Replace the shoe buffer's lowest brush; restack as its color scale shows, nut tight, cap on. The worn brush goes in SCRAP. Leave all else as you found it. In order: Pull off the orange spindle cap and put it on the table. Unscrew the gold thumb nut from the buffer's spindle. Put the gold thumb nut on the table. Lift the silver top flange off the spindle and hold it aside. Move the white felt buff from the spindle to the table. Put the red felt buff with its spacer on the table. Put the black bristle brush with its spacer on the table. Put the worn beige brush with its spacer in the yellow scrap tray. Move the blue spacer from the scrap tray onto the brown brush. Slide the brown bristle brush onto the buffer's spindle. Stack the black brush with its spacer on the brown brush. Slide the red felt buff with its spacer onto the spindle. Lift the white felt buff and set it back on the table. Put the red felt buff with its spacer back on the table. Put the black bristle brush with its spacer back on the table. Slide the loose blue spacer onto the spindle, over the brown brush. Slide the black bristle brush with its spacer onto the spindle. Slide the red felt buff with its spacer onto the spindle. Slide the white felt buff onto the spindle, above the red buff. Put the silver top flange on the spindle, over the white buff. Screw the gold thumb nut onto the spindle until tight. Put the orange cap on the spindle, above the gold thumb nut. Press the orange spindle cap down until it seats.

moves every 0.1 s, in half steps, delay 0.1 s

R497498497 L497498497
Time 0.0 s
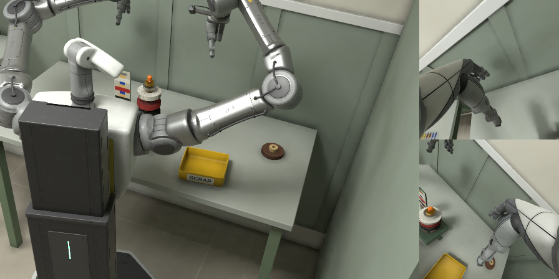C537 R524680614500600500506500600103t509490633i525612635m507613635r489613631e573668530 L439693688500600500494500400104t509510633i525388635m507387635r489387631e361680635

B496500500
B486500500
B473500500
B461500501
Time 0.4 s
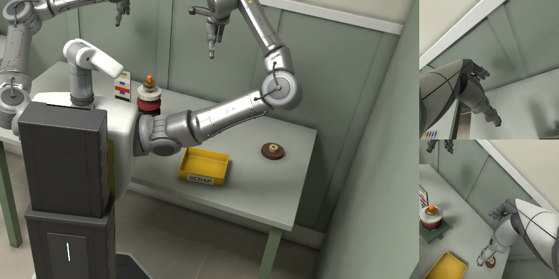C537 R524680611500600499506501600103t509490633i525612635m507613635r489613631e573668527 L439694686500600499494499400104t509510633i525388635m507387635r489387631e361680632

R498494487 B451500501
B443500501
B439500501
B439500501
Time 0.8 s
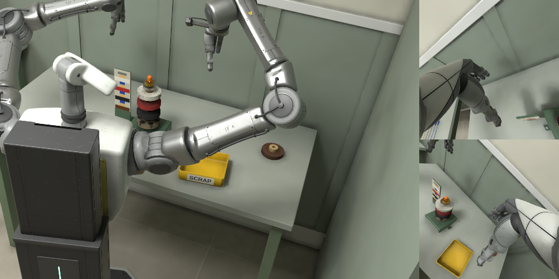C537 R523679587500600500505500600103t509490633i525612635m507613635r489613631e572668507 L437693661500600500495500400104t509510633i525388635m507387635r489387631e359680611

B442500501
B447500501
B455500500
B466500500
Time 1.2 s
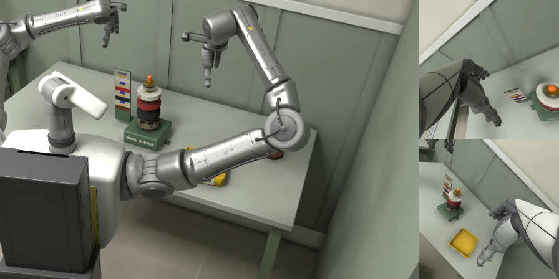C537 R521679563500600500505500600103t509490633i525612635m507613635r489613631e570668482 L435693637500600500495500400104t509510633i525388635m507387635r489387631e357680586

B479500500
hold
hold
hold
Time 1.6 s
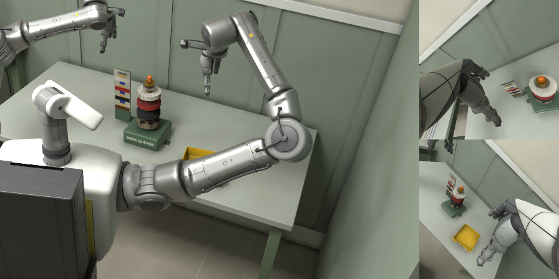C537 R521679555500600500505500600103t509490633i525612635m507613635r489613631e570668472 L435693629500600500495500400104t509510633i525388635m507387635r489387631e357680576

hold
hold
hold
hold
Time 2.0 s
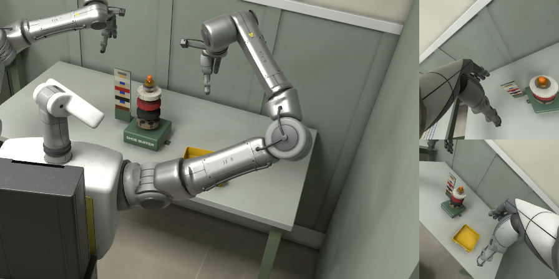C537 R521679556500600500505500600103t509490633i525612635m507613635r489613631e570668472 L435693630500600500495500400104t509510633i525388635m507387635r489387631e357680576

hold
hold
Ri498500500m499491500r500498500
Ri496500500m498468493r499474500 L497496495
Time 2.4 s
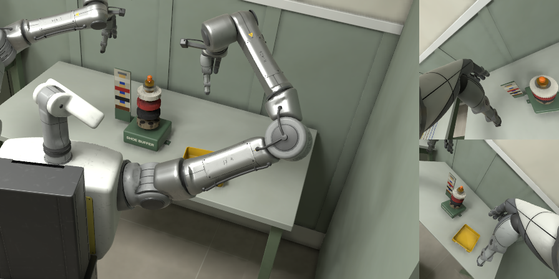C537 R521680556500600500505500600103t509490633i525612635m507612635r489613631e570668472 L435693630500600500495500400104t509510633i525388635m507387635r489387631e357680576

Ri493500500m499444471r499442481
Ri493500499m501448453r500437454
Rm502469454r501460446
Rr502486463
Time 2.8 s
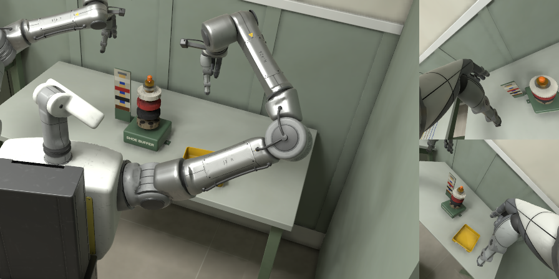C537 R521680556500600500505500600075t509490633i517610635m506552598r488548600e570668472 L435693630500600500495500400104t509510633i525388635m507387635r489387631e357680576

hold
Rm500499497r501499493
Rr500501495
R499498498
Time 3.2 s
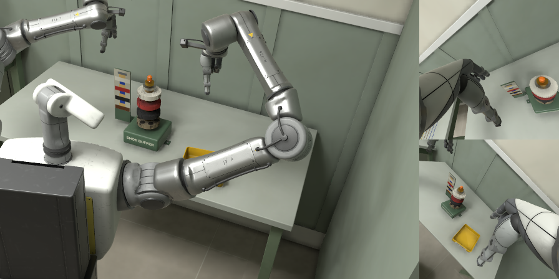C537 R521680556500600500505500600071t509490633i516608636m507547581r490543574e570668472 L435693630500600500495500400104t509510633i525388635m507387635r489387631e357680576

R504500499501502502500
R513504500503504505500
R518506501503504505500e511518499
R521510506502506507500e511518499
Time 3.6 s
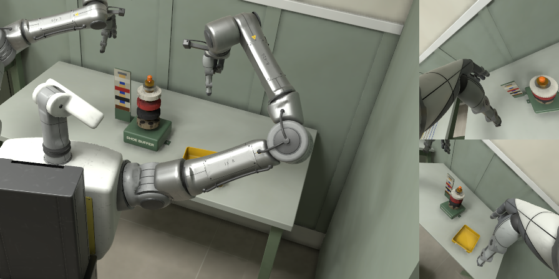C537 R523680556497600501507499600071t509490633i516608636m507547580r489544571e572671473 L435693630500600500495500400104t509510633i525388635m507387635r489387631e357680576

R522512509502506509500e517528507
R523518513502506509500e519536514
R521522519502506509500e519538520
R513524525501506511500e517540526
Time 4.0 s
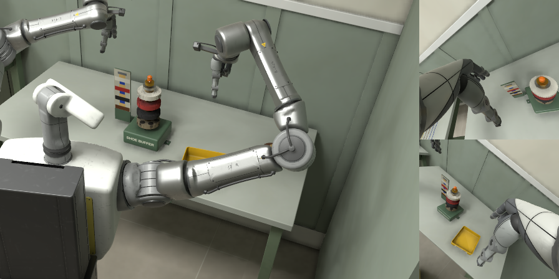C537 R528684560490600503512499599071t509490633i516608636m507547580r489544571e576677474 L435693630500600500495500400104t509510633i525388635m507387635r489387631e357680576

R505526531501504511500e518540537
R496530534500500508500e513536546
R484530539498498506500e510532557
R473526542499496502500e505528568
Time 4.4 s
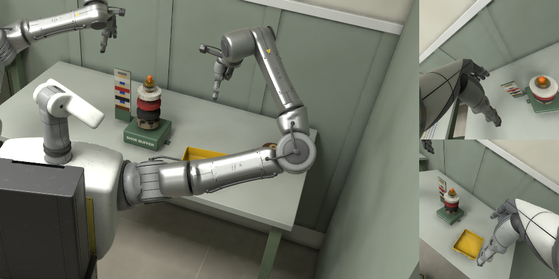C537 R529690567483598502513500599071t509490633i516608636m507547580r489544571e579686482 L435693630500600500495500400104t509510633i525388635m507387635r489387631e357680576

R461522545498496499500e498518575
R453520544499494498500e492510577
R446516542499492496500e486500575
R443512537500492494500e481492571
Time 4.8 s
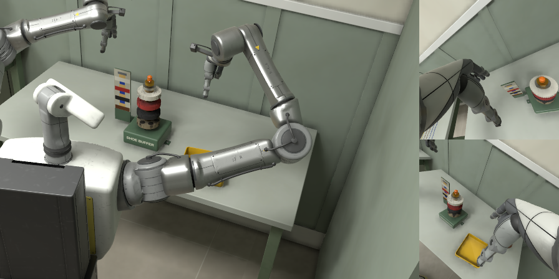C537 R520696578483599500509502600071t509490633i516608636m507547580r489544571e579690498 L435693630500600500495500400104t509510633i525388635m507387635r489387631e357680576

R442506533500494492500e476484566
R441504528501494490500e473478561
R445500523502494488500e471474556
R452498519502496488500e474474544
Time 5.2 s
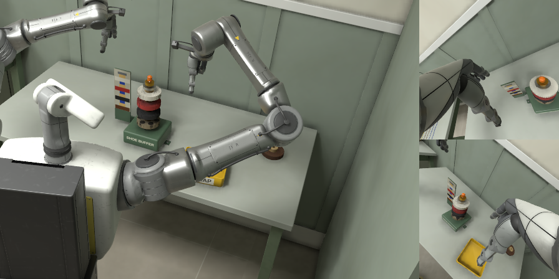C537 R508698585491600498504502600071t509490633i516608636m507547580r489544571e574686512 L435693630500600500495500400104t509510633i525388635m507387635r489387631e357680576

R461498513503496489500e477478535
R468498509503496490500e479480527
R475496505502498494500e484484520
R484496504503500497500e490490514
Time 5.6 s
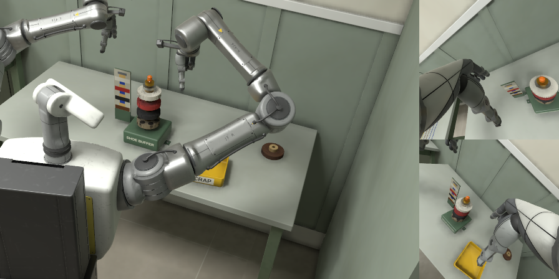C537 R501698589499600499502501600071t509490633i516608636m507547580r489544571e569681520 L435693630500600500495500400104t509510633i525388635m507387635r489387631e357680576

Re496498505
hold
R497498497500500500500
hold
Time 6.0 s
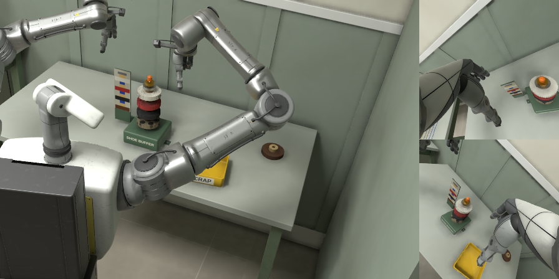C537 R500698589500600500502500600071t509490633i516608636m507547580r489544571e568679521 L435693630500600500495500400104t509510633i525388635m507387635r489387631e357680576

hold
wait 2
R497496495
hold
hold
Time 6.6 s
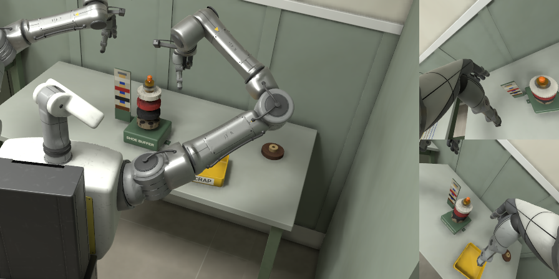C537 R500698589500600500502500600071t509490633i516608636m507547580r489544571e568679521 L435693630500600500495500400104t509510633i525388635m507387635r489387631e357680576

hold
R488506513t501504501i500501500 L480510504500498500500t500498501i500502501m500502500r500502500
R476516532t501507501i500497500 L459522511500494500500t501495501i500506501m500506500r500506500
R459528552t502510501i500494500 L433538522500490500500t501492500i500509500m500509500r500509500
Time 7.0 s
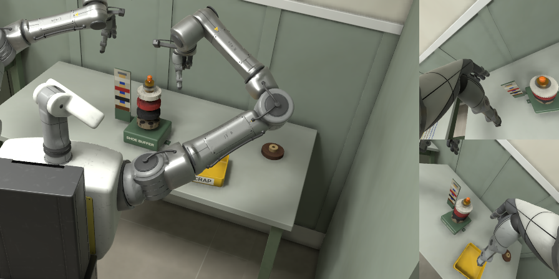C537 R499698590500600500502500600070t509491633i516608636m507547580r489544571e567679522 L434694630500600500495500400104t509510633i525388635m507388635r489387631e356680576

R451534567t502510500i500491500 L417548527500488500500t502490500i500508499m500510500r500510500
R448540574t502510500i500491500 L410552527501488498500t502490500m500511500r500510500
R448540576t502509497i500490496 L410552527500488500500t502490500i500505499m500511500r500511500
R448540576t502509494i500490493 L411552525500488500500t502489500i500507500m500511500r500511500e439532486
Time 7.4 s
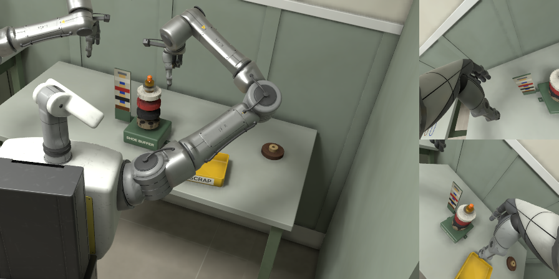C537 R490706604500600499502501600053t511503634i516598636m507547580r489544571e560682536 L418704636500600500504500400083t511498634i525399635m506399635r489399631e343688575

R448540576t502510491i500491491 L415550525500486500500t501496500i500510500m500505500r500505500
R448540574t502510490i500491491 L432540519500490500500t501496500i500506500m500505500r500505500
R451538571502500499500t502510493i500491494 L452528515500494500500t501497500i500506500
R462530556t502509497i501490497 L475512507500496500500t500494500i500503500m500502500
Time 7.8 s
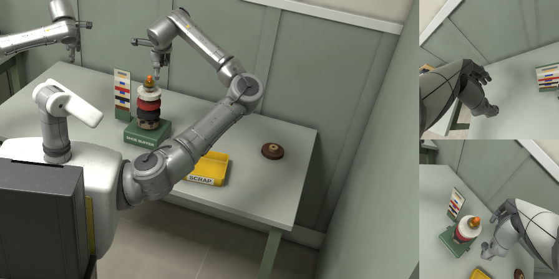C537 R478715621500600499502501600033t514516625i516585626m507547580r489544571e549686550 L400715642500600500513500401065t512490634i525409635m506409635r489408631e331695572

R474520538t501507500i501494500 Lt501481498i500510499m500506499
R488508517t501504500i501495500 L502498494t500499500i500501500m500501500
Rt500503500
Rt498495502i500497499
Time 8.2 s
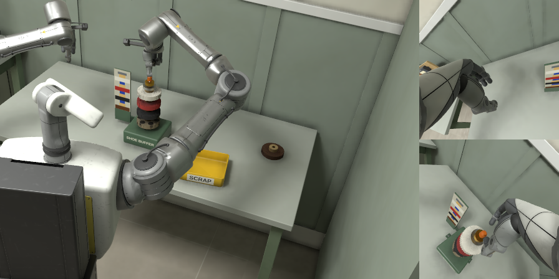C537 R472720631501600499502501600020t515525622i517575624m507547580r489544571e542688556 L397717643501600500514500401046t514477633i525416635m506414635r489411631e329696571

R501498498t500509497i502486495m500500498r500500498 Lt499504500
Rt501503499i500499500m501500500r500499500
Rt501510497i501495499m500500499r500500499
R501498498t500498501i499507503m500500501r500500501 L499496498
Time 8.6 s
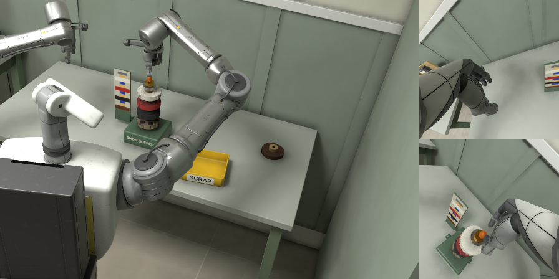C537 R472720631500600500502500600010t516530621i519566621m507547579r489543570e542688556 L397717643500600500514500401057t513486634i525412635m506412635r489411631e329696571

R502498499
Rm500500501 L499496496
hold
L501498498
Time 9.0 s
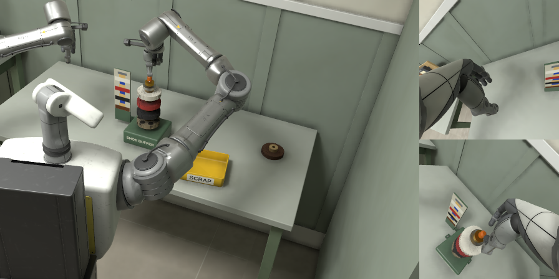C537 R473720631500600500502500600015t516528622i518573624m507547580r489543571e542688556 L397717643500600500514500401058t513486634i525412635m506412635r489411631e329696571

hold
R501506496t500504500i500496500
R502522494t501505500i501495500
R499532496t501505500i501494500
R499534498t501505500i501494500
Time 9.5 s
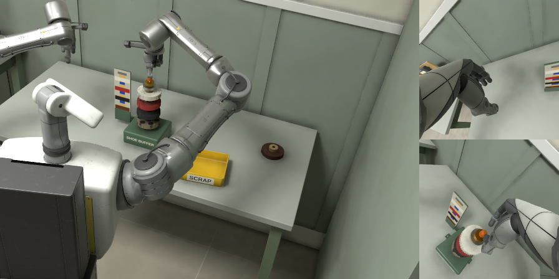C537 R473722631500600500502500600011t516531622i518570624m507547580r489543571e543689556 L397717643500600500514500401058t513486634i525412635m506412635r489411631e329696571

R501524498t501505500i500495500
Rt501505500i500494500
R499500496t500504499i500495498
Rt501514495i503485492m500500497r500500497
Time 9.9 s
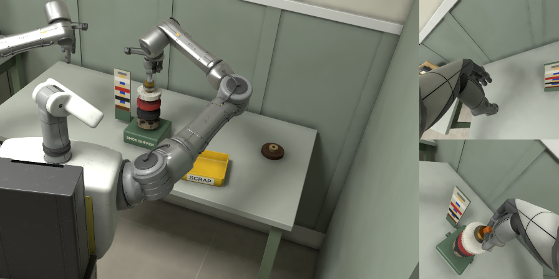C537 R473727631500600500502500600005t517535622i518566625m507547580r489543571e543692556 L397717643500600500514500401058t513486634i525412635m506412635r489411631e329696571

Rt502523490i505476485
Rt502525489i505475484m500500496r500500497
Rt502525489i505475484m500500497r500500497
Rt502525489m500500497r500500497
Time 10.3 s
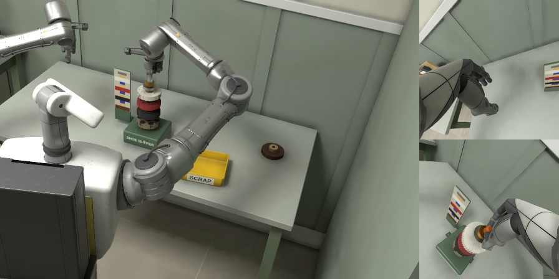C537 R473728631500600500502500600002t518537621i519564624m507547577r489543568e544692556 L397717643500600500514500401058t513486634i525412635m506412635r489411631e329696571

Rt502524490m500500497r500500497
Rt502524490m500500497r500501497
Rt502524490m500500497r500501497
Rt502524490m500500497r500501497
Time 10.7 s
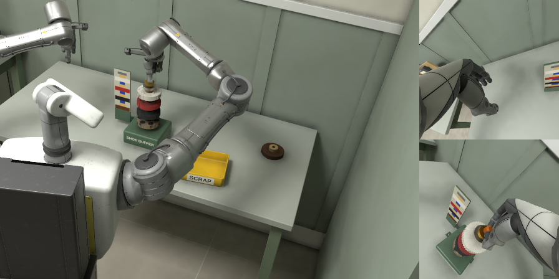C537 R473728631500600500502500600002t518538621i519564623m507547573r489544565e544692556 L397717643500600500514500401058t513486634i525412635m506412635r489411631e329696571

R499494498t502524490m500500497
R499490498t502524490m500501497r500501498
R499484498t502524489
R497478497t502524489r500501499
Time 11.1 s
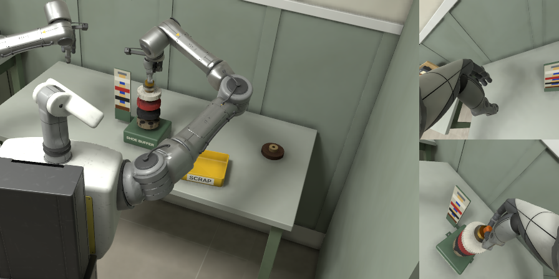C537 R473728631500600500502500600002t518538621i519564624m507547569r489545561e544692556 L397717643500600500514500401058t513486634i525412635m506412635r489411631e329696571

R497474497t502525489m500501499r500501499
R499480498t502524490
R500484500t502524490
R502484501t502524490
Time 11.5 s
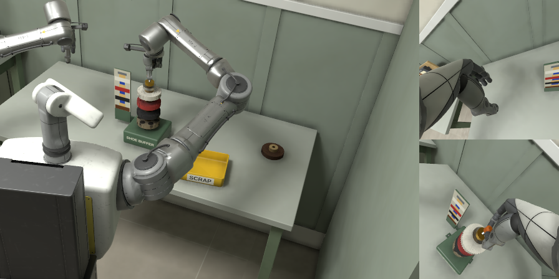C537 R473723631500600500502500600002t518538621i519564623m507549568r489546560e543690556 L397716643500600500514500401058t513486634i525412635m506412635r489411631e329696571

R501486498t502524490
Rt502524490
Rt502524490
Rt502524490
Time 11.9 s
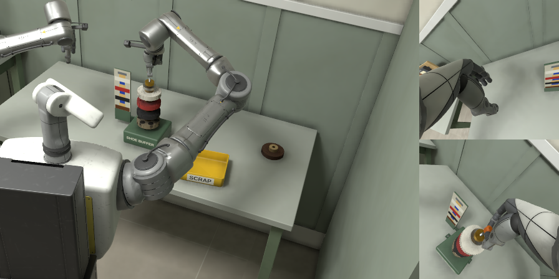C537 R473721631500600500502500600002t518538621i519564623m507549568r489546560e542689556 L397717643500600500514500401058t513486634i525412635m506412635r489411631e329696571

Rt501524490i505475484
R508500494t501520493i505478488
R519500487t500517494i503481490
R536510477t500515495i503483491
R558528467t500513496i502485492
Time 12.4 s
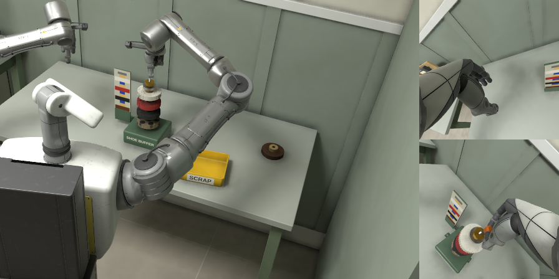C537 R475721630501600500502500600003t518537621i520564624m507549568r489546560e544689555 L397717643500600500514500401058t513486634i525412635m506412635r489411631e329696571

R562552467t500512496i498486493
R548578473t500512496i502487493
R534594479t500512496i501487494
R529598481t500511496i502488494
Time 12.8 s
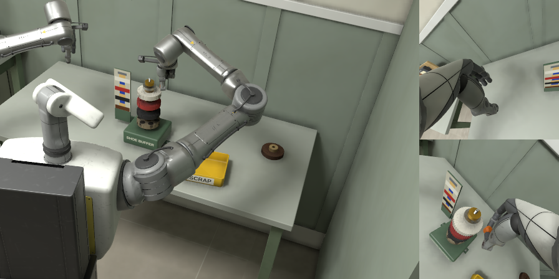C537 R486733624500600500502500600004t517536622i519564624m507549568r489546560e555695547 L397716643500600500514500401058t513486634i525412635m506412635r489411631e329696571

R528596483t500511496
R529596481t500511497
R529596481t500511497i502489495
R529596481500498500500t500511497e518536482
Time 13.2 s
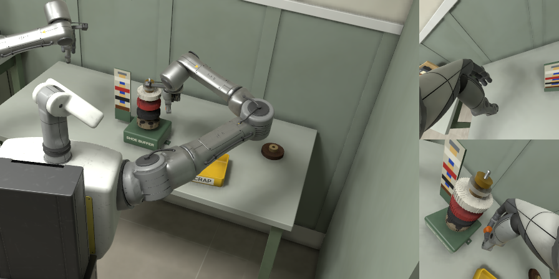C537 R493755620500600500502500600004t517536622i519564624m507549568r489546560e562704541 L397717643500600500514500401058t513486634i525412635m506412635r489411631e329696571

R528596483t500511497
R528596483t500511497
R523594486t500511496
R516592490t500511496
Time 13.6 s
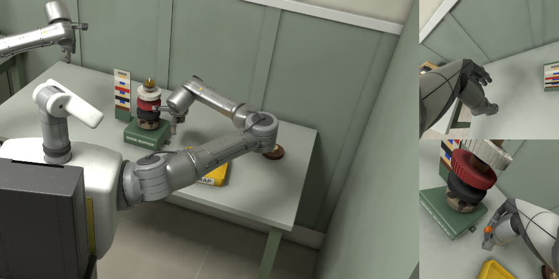C537 R499777617500600500501500600004t517536622i519564624m507549568r489546560e567712537 L397717643500600500514500401058t513486634i525412635m506412635r489411631e329696571

R506576493t500511496
R501552496t500511497
R499530498t500511497
Rt500511497
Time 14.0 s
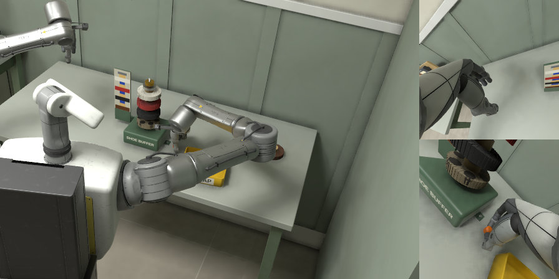C537 R502794615500600500501500600004t517536622i519564624m507549568r489546560e567720536 L397717643500600500514500401058t513486634i525412635m506412635r489411631e329696571

Rt500511496
Rt500511496
Rt500511496
Rt500505499i501494498
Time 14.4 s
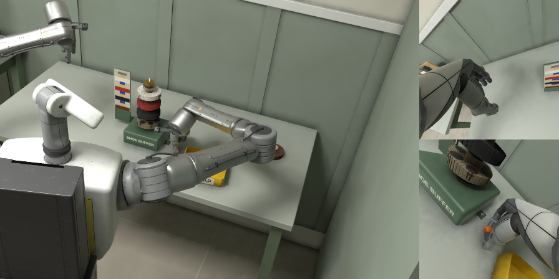C537 R502795615500600500501500600004t517536622i519564624m507549568r489546560e567721536 L397717643500600500514500401058t513486634i525412635m506412635r489411631e329696571

R498500499t500500501i500499500
Rt500499500i500501500
hold
Rt500499499i500501499
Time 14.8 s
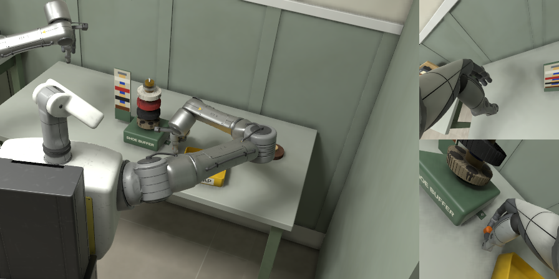C537 R501795615500600500501500600006t517535623i518565624m507549568r489546560e567721536 L397717643500600500514500401058t513486634i525412635m506412635r489411631e329696571

Rt500499500
R499486498t499495500i499505500m500500501r500500501
R499466498t499492500i499509500m500499506r500498505
R496438501500506500500t498490500i498511500r500497507
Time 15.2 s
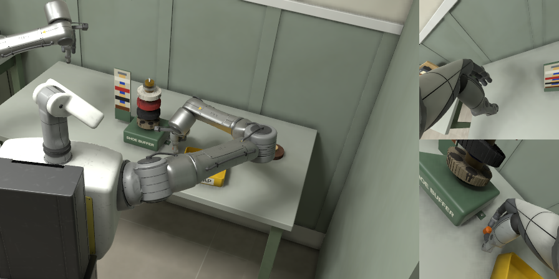C537 R501794615500600500501500600011t517532622i518569624m507549568r489546560e567721536 L397717643500600500514500401058t513486634i525412635m506412635r489411631e329696571

R487414502500516500500t498490500i498511500m500500506r500497507
R480398504500522500500i499507500m500500506r500499506
R475394507500526500500m500499506r500500504
R473394506500528500500
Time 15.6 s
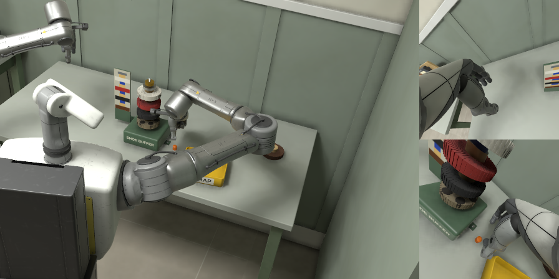C537 R499775616500600500514500599027t515521622i516581624m507548577r489543569e566713538 L397717643500600500514500401058t513486634i525412635m506412635r489411631e329696571

R473394506498528499500
R475394507498530499500m500500501r500500501
R474392509501530498500
R474392509501528498500
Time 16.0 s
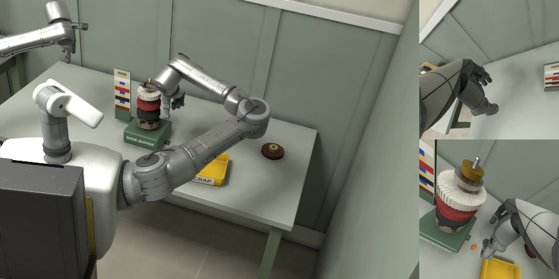C537 R494752618499600500535500594028t515520622i516581624m507547580r489543571e559703545 L397717643500600500514500401058t513486634i525412635m506412635r489411631e329696571

R473394506498528499500
R465404512498526499500
R453420524501522498500
R439450536501516498500
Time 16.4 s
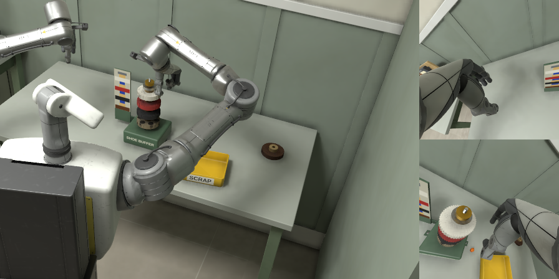C537 R487731621499600500553501585028t515520622i516581624m507547580r489543571e549692552 L397716643500600500514500401058t513486634i525412635m506412635r489411631e329696571

R428484545
R438512540
R464528523
R488528507
